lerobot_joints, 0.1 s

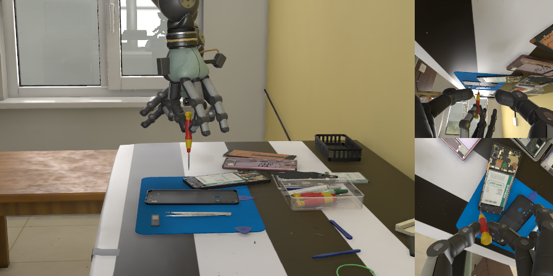R joints 96 -15 -117 104 -66 -3 -100, 338 90 816, 7 -7 -99, 59 -80 10, 5, tips 0 -12 144, 23 78 145, 0 11 146, -23 78 145. L joints 76 80 -120 112 -29 24 -63, 348 263 786, 0 -71 -70, 100 0 0, 29, tips 0 25 129, 23 -102 129, 0 -22 131, -23 -103 129. Torso joints 728. Base. Camera 307 -1061 1051, 6 97 -22, 100 -6 0
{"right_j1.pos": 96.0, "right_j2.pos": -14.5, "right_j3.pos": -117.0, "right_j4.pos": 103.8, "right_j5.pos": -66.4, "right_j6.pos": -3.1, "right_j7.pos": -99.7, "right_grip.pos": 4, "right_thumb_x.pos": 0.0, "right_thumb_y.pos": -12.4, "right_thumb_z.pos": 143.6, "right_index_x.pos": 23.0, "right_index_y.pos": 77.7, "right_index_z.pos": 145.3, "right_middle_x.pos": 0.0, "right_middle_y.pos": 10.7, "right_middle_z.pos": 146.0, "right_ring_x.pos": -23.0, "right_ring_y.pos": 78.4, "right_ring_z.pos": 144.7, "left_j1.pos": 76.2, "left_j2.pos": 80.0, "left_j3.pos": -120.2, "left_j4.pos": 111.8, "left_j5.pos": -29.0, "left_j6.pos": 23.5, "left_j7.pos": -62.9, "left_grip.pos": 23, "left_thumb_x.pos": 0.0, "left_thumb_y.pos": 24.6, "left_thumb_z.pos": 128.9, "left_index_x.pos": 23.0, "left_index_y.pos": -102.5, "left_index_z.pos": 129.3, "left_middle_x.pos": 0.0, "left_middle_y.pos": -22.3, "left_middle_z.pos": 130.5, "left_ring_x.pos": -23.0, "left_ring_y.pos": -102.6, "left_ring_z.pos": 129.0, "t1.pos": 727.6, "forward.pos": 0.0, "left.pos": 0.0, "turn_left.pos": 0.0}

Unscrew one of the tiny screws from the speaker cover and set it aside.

{"right_j1.pos": 95.9, "right_j2.pos": -14.4, "right_j3.pos": -116.9, "right_j4.pos": 103.6, "right_j5.pos": -66.7, "right_j6.pos": -2.9, "right_j7.pos": -98.4, "right_grip.pos": 0, "right_thumb_x.pos": 0.0, "right_thumb_y.pos": 6.4, "right_thumb_z.pos": 134.6, "right_index_x.pos": 23.0, "right_index_y.pos": 77.7, "right_index_z.pos": 144.5, "right_middle_x.pos": 0.0, "right_middle_y.pos": -19.3, "right_middle_z.pos": 129.0, "right_ring_x.pos": -23.0, "right_ring_y.pos": 78.1, "right_ring_z.pos": 144.8, "left_j1.pos": 76.2, "left_j2.pos": 79.9, "left_j3.pos": -120.2, "left_j4.pos": 111.8, "left_j5.pos": -29.0, "left_j6.pos": 23.5, "left_j7.pos": -62.9, "left_grip.pos": 23, "left_thumb_x.pos": 0.0, "left_thumb_y.pos": 25.2, "left_thumb_z.pos": 128.9, "left_index_x.pos": 23.0, "left_index_y.pos": -102.1, "left_index_z.pos": 129.5, "left_middle_x.pos": 0.0, "left_middle_y.pos": -22.2, "left_middle_z.pos": 130.5, "left_ring_x.pos": -23.0, "left_ring_y.pos": -102.0, "left_ring_z.pos": 129.6, "t1.pos": 727.6, "forward.pos": 0.0, "left.pos": 0.0, "turn_left.pos": 0.0}
